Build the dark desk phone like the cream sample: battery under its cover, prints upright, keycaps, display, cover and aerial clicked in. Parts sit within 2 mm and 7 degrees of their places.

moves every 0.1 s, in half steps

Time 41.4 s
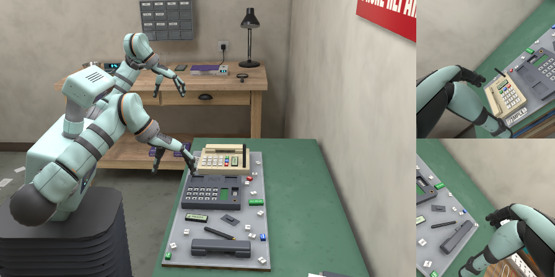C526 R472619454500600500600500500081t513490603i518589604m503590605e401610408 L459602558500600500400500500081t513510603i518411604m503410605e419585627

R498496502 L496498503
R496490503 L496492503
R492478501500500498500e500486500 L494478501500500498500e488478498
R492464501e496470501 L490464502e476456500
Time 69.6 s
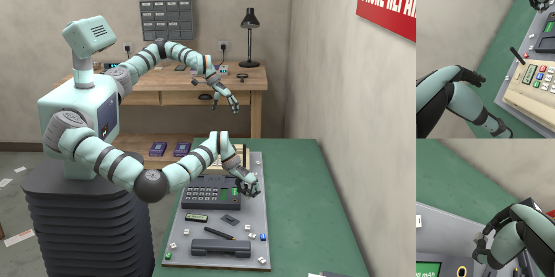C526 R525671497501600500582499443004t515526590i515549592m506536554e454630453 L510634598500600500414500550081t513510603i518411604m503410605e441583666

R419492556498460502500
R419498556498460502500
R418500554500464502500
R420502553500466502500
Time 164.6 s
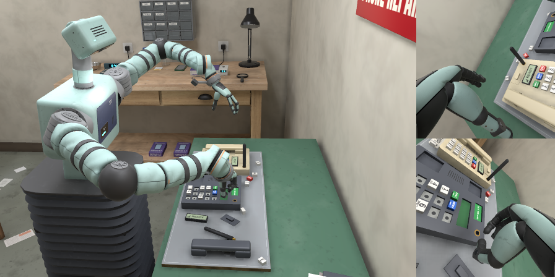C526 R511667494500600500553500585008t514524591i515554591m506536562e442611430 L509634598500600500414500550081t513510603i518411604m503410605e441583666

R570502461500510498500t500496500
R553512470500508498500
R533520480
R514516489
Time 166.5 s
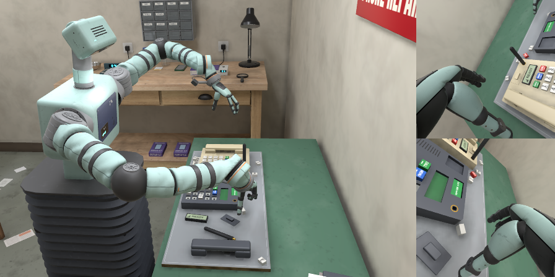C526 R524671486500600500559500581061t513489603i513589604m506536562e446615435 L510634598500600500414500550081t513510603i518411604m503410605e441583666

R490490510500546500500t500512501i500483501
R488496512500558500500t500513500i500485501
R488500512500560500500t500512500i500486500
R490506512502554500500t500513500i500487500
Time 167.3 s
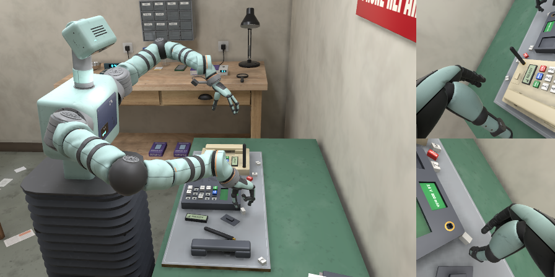C526 R521674490500600500596500529016t513519605i513559605m506536562e446610434 L510634598500600500414500550081t513510603i518411604m503410605e441583666

Rt501508498i502486497m500500498
Rt500502500i500499500m500500501
Rt500508499i500495499m499500500
R498500500t499498501i499506502m500500501
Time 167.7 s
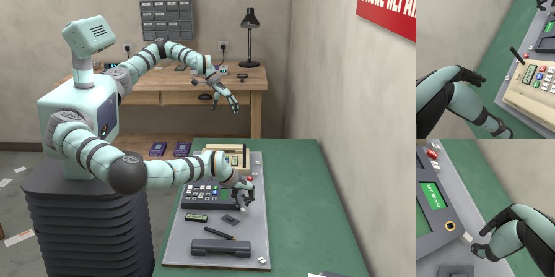C526 R521674490500600500596500529009t513523604i513553604m505536562e446610434 L509634598500600500414500550081t513510603i518411604m503410605e441583666

R499508506t500504499i500497499
R498516513t499498501i499504501
R499520514
R498522513
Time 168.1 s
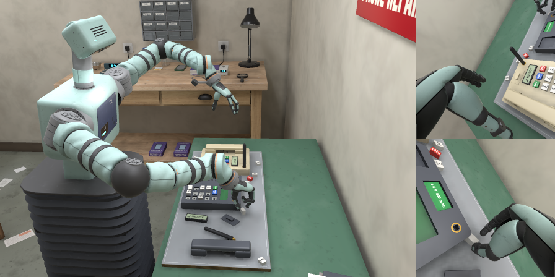C526 R521677492500600500596500529008t513524604i513553605m506536562e448613436 L510634598500600500414500550081t513510603i518411604m503410605e441583666

R497518505t500499500
R496512501
R498504500
hold
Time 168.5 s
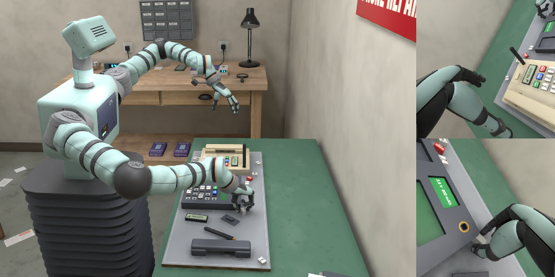C526 R521681494500600500596500529011t513523604i513556605m506536562e448615437 L510634598500600500414500550081t513510603i518411604m503410605e441583666

hold
Rt500503500i500497500
Rt500505500i500495500
hold
Rt500504500i501495500
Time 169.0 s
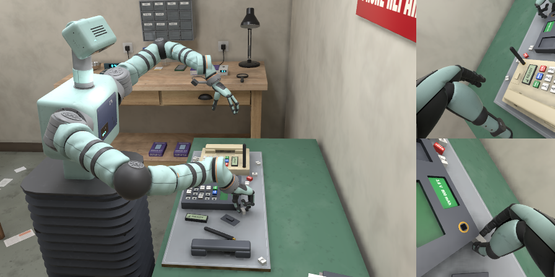C526 R521681494500600500596500529005t513527604i513552605m506536562e448615437 L510634598500600500414500550081t513510603i518411604m503410605e441583666

Rt500504500i501495500
Rt500504500i501495500
Rt500501500i500499500
Rt501504498i501495498
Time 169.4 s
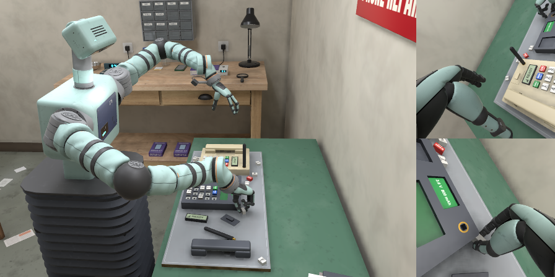C526 R521681494500600500596500529002t513528605i513549606m506536562e448615437 L510634598500600500414500550081t513510603i518411604m503410605e441583666

Rt501510497i501490496m500500498
Rt501513495i502487494m500500497
Ri502488495
R498494498t501513496m500500497
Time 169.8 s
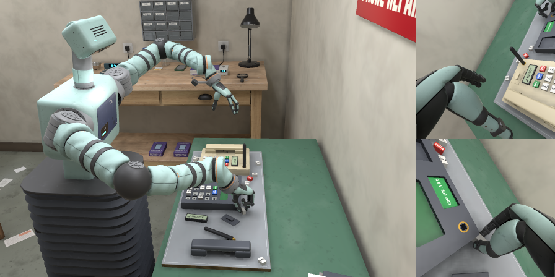C526 R521681494500600500596500529000t513529604i513548605m506536560e448615437 L510634598500600500414500550081t513510603i518411604m503410605e441583666

R498490498i502488496m500500497
R496484501
R496482501m500500497
R498486500
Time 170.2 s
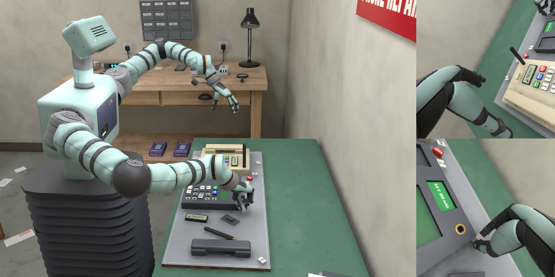C526 R521679494500600500596500529000t513530604i513548605m506537557e448613436 L510634598500600500414500550081t513510603i518411604m503410605e441583666

hold
Rm500500498
hold
R495496497
R488486488m500501499e494484491
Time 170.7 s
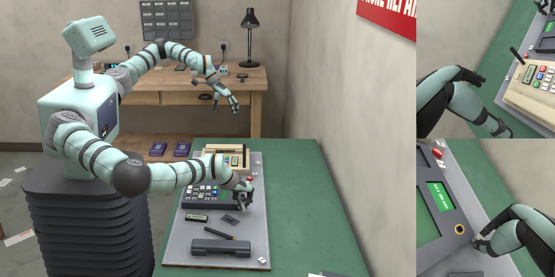C526 R520678493500600500596500529000t513530604i513548605m506537554e448613436 L510634598500600500414500550081t513510603i518411604m503410605e441583666

R478478478500502500500
R459482457500506500500
R444490439500510500500
R436496430500510500500
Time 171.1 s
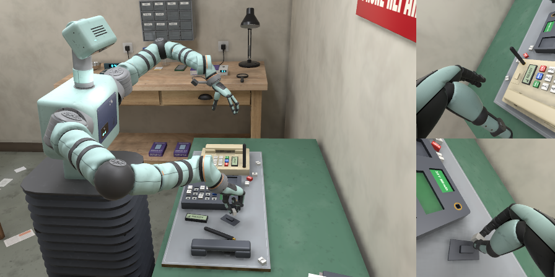C526 R513675485500600500597500525001t513530604i513548605m506538553e440609428 L510634598500600500414500550081t513510603i518411604m503410605e441583666

R436502428500510500500
R446510439500510500500
R457518453500508502500
R475522474
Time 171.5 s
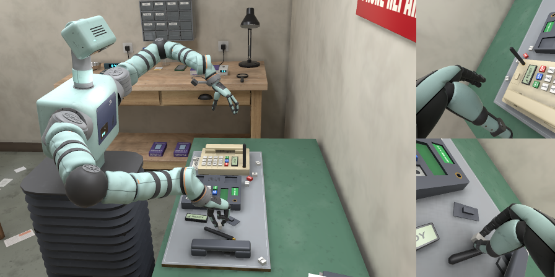C526 R500678471500600501598500517001t513530604i513548605m506538553e427607419 L509634598500600500414500550081t513510603i518411604m503410605e441583666

R490524492
R498514498498500500500
hold
R498498500
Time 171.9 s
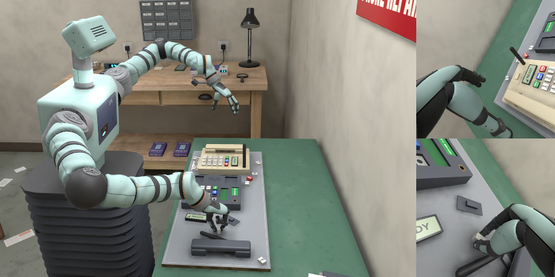C526 R500681470500600500598500517001t513530604i513548605m506538553e427608419 L510634598500600500414500550081t513510603i518411604m503410605e441583665

hold
hold
hold
Rt501506498i501493498
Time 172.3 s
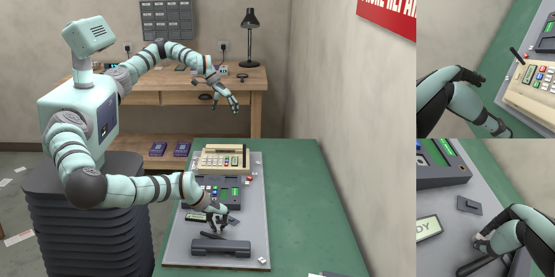C526 R500681470500600500598500517000t513530604i513548605m506538553e427608419 L509634598500600500414500550081t513510603i518411604m503410605e441583666

Rt501500500i500499500
Rt500499500i500501500
Rt500499500i500502500
Rt500498500i500502500
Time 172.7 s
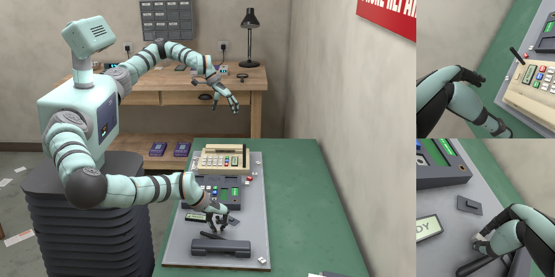C526 R500681470500600500598500517004t513528604i513550606m506538553e427608419 L510634598500600500414500550081t513510603i518411604m503410605e441583666

Rt500498500i500503500
Rt500495500i499506500m500500502
Rm500497504
Rm500499506
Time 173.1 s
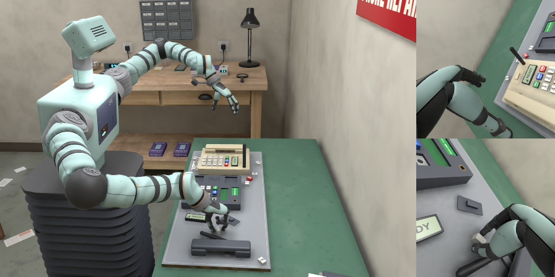C526 R500681470500600500598500517010t513523604i513555606m506536556e427608419 L510634598500600500414500550081t513510603i518411604m503410605e441583666

Rm500500503
Rm500500502
Rm499499503
R498492500
R498484500m500500502
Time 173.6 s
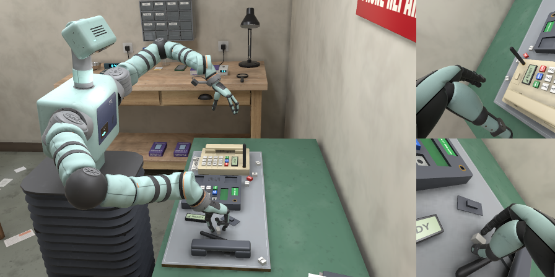C526 R500681470500600500598500517011t513523604i512556606m505535560e427608419 L510634598500600500414500550081t513510603i518411604m503410605e441583666

R498474500m500501501
R498466500m500501501
R498470500
R498484500m500501501
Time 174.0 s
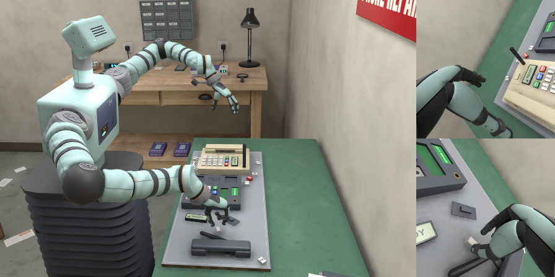C526 R500675470500600500598500517011t513523604i512557606m505536561e426605418 L510634598500600500414500550081t513510603i518411604m503410605e441583666

R498494500
hold
hold
R498492502496510499500t500495500i500504500
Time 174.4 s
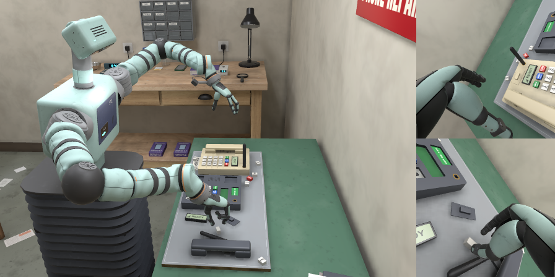C526 R500674470500600499599500516012t513523604i512557606m505537562e426605418 L510634598500600500414500550081t513510603i518411604m503410605e441583666

R501490504489524498500
R503492506480538500500t500496500
R505494505474550501500e560510538
R505496507470560504500
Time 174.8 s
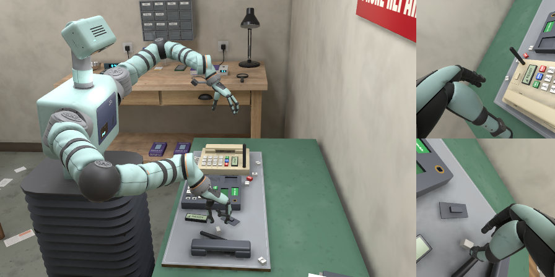C526 R501673470498599487600500490018t512518604i512560606m505537562e433606423 L509634598500600500414500550081t513510603i518411604m503410605e441583666

R505498507467566508500
R507498505468566512500
R507498505468566516500e585492594
R507498505471566520500
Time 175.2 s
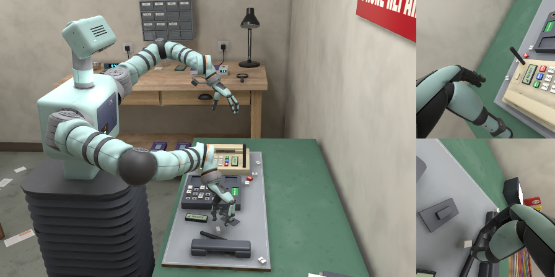C526 R502674471478593470582501443018t512518604i512560606m505537562e451607439 L510634598500600500414500550081t513510603i518411604m503410605e441583666

R507498503474566523500
R506498501476566527500
R508500501480564526500
R508500499486556523500e533504600
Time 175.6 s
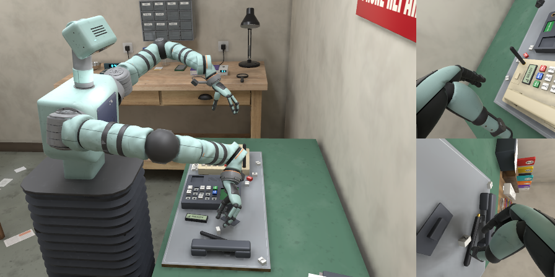C526 R503674471446580473545500411018t512518604i512560606m505537562e464605462 L510634598500600500414500550081t513510603i518411604m503410605e441583666

R506500499492546522500e523514591
R504502499495534515500
R500506498498524509500
R497504496499512504500
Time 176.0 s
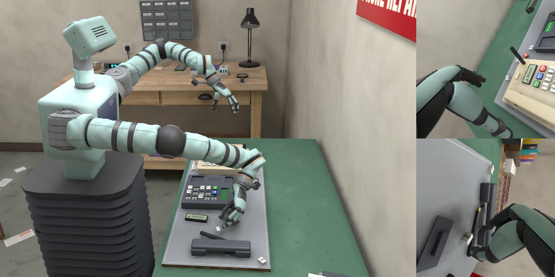C526 R504675472431571488517500401018t512518604i512561606m505537562e467609477 L510634598500600500414500550081t513510603i518411604m503410605e441583666

hold
hold
hold
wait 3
R495498497
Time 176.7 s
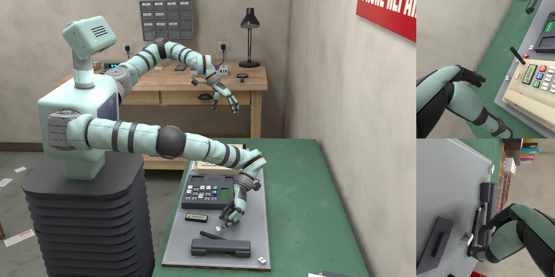C526 R504675472431571488517500401018t512518604i512561606m505537562e467610478 L510634598500600500414500550081t513510603i518411604m503410605e441583666

hold
hold
hold
R489508496502498500500
R482518491
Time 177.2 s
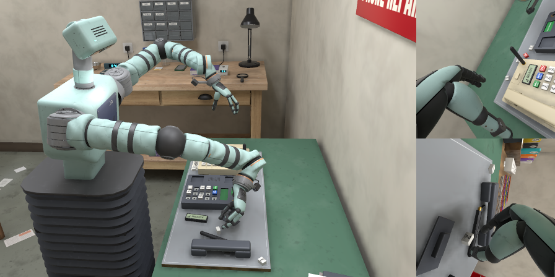C526 R503676471431571488518500402018t512518604i512561606m505537562e467610476 L510634598500600500414500550081t513510603i518411604m503410605e441583666

R484522491500498500500
R487520494500498500500
R491516496500498500500
R495512497
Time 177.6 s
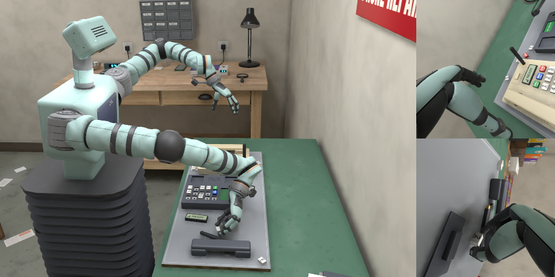C526 R501681470431571487519500402018t512518604i512561606m505537562e466612474 L510634598500600500414500550081t513510603i518411604m503410605e441583666

hold
hold
hold
R498498498t500505500i500493500
hold
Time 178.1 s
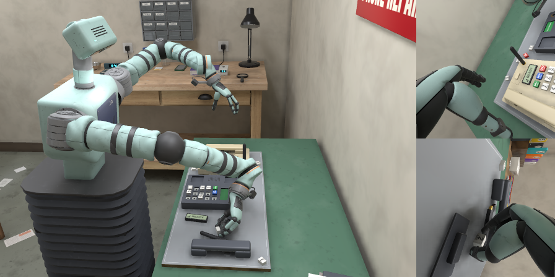C526 R501682470431571486519500402017t512519604i512560606m505537562e466613475 L510634598500600500414500550081t513510603i518411604m503410605e441583666

Rt500505500i500493500
Rt501505500i501492500
Ri501493500
Rt500502500
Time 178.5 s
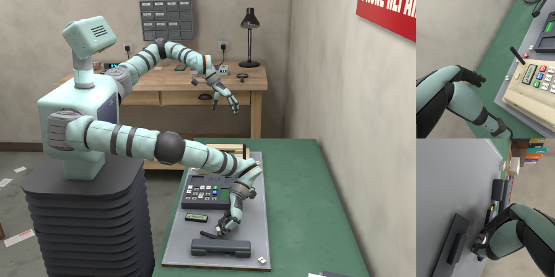C526 R501682470431571486519500402009t513523605i513553607m505537562e466613475 L510634598500600500414500550081t513510603i518411604m503410605e441583666

Rt500504498i501492497
Rt501510497i502488495m500500497
Rt502514496i503484494
Rt501512497i502488496
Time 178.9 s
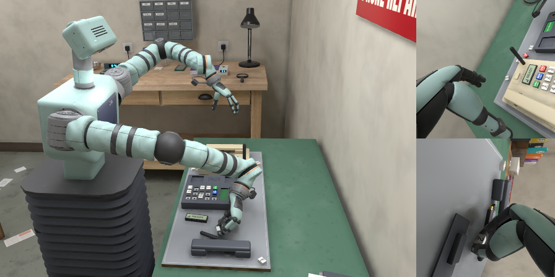C526 R501682470431571486519500402008t513523604i513551605m505537560e466613475 L510634598500600500414500550081t513510603i518411604m503410605e441583666

R496496499t501508498i501493498m500500497
R496494499t501509498i501491497
R498488498t501506498i501494498m500500497
R498480498m500500497
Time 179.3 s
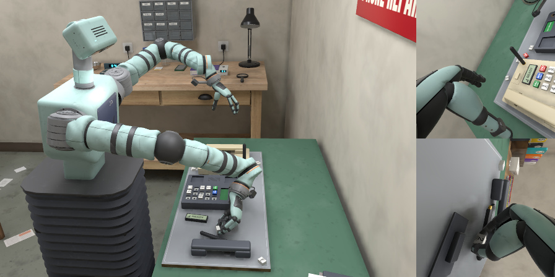C526 R501682470431571486519500402008t513523604i513551606m505537558e466612474 L510634598500600500414500550081t513510603i518411604m503410605e441583666

R496482499
R496490499
R498494498
hold
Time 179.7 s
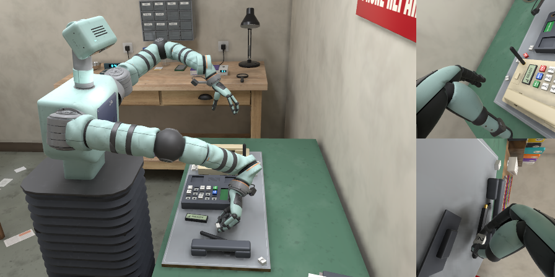C526 R501679470431571486519500402009t513523604i513551605m506537555e466610474 L510634598500600500414500550081t513510603i518411604m503410605e441583666

hold
R495478507501496496500
R493458518502494489500
R491458540506486479500t501508499i501493498
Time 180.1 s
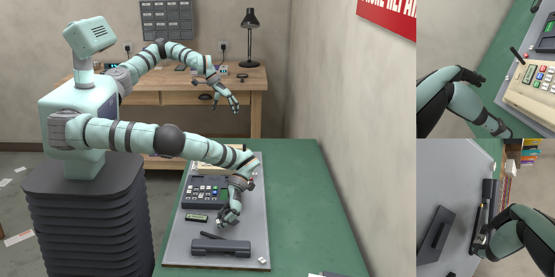C526 R501675472434574485522500402009t513523604i513551605m506537555e466605472 L510634598500600500414500550081t513510603i518411604m503410605e441583666

R489466561510478466500t500509498i501492497m500501499
R488476569516472456500t501510498i502490497m500501498
R489484571520468454500t501512497i502489496
R488488567524466453500t501513496i502488496
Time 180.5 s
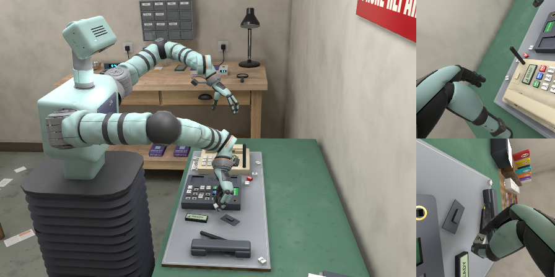C526 R500671487463591483542500409009t513523604i514551605m506538554e464593465 L509634598500600500414500550081t513510603i518411604m503410605e441583666

R488492565530466452500t501514496i501486495
R487496563532466453500
R487498559534464455500
R489498559539464458500
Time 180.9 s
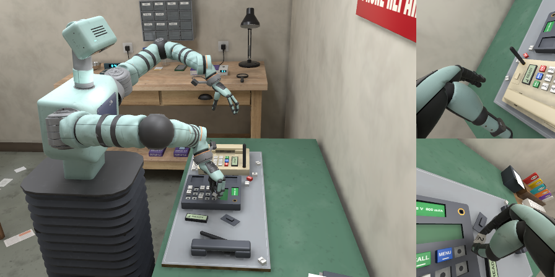C526 R499670502501600500565500424008t513524604i513551605m506538553e461593457 L510634598500600500414500550081t513510603i518411604m503410605e441583666

R489500559542464462500
R489502561544464463500e476562449
R491502563545466467500e467592445
R491504563546468471500e461610452
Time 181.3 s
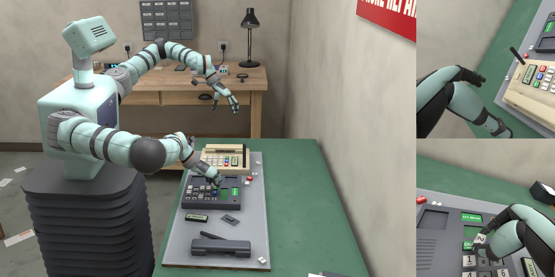C526 R498670516522593531581501442008t513524604i513551605m506538553e456607446 L510634598500600500414500550081t513510603i518411604m503410605e441583666

R493508562544470474500e457612465
R494512558537474479500e460604483
R497514547528480487500e465592496
R497520529517490493500e470574502
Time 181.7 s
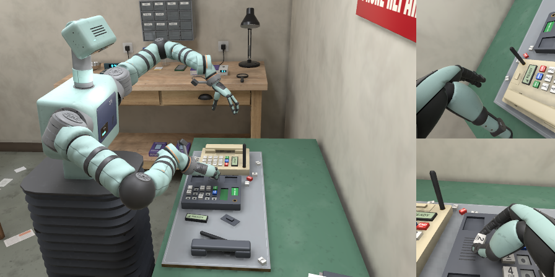C526 R497671530526575561592500460008t513524604i513551605m506538553e448628442 L510634598500600500414500550081t513510603i518411604m503410605e441583666

R498526513508496497500e476556504
R499518504t502512497i502489497m500500499e486532503
Rt501507498i501493498
Rt501506499i501494499m500499500
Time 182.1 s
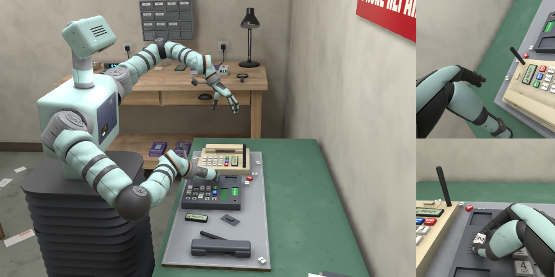C526 R497675534525571566593501464008t513524604i513551606m506538553e445636442 L510634598500600500414500550081t513510603i518411604m503410605e441583666

Rm500500501
Ri501493498m500500502
hold
R500498498
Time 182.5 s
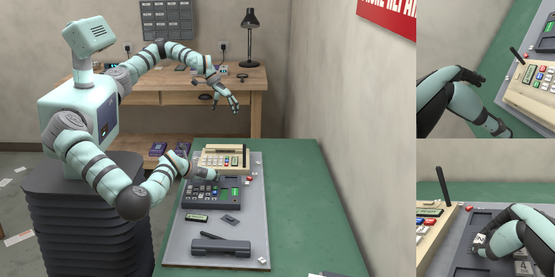C526 R497675533525571566593500464009t513523604i513552606m506538554e445636442 L510634598500600500414500550081t513510603i518411604m503410605e441583666

hold
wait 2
Rt500504499i500497499
Rt499500500i500500501
Rt500499500i500501500
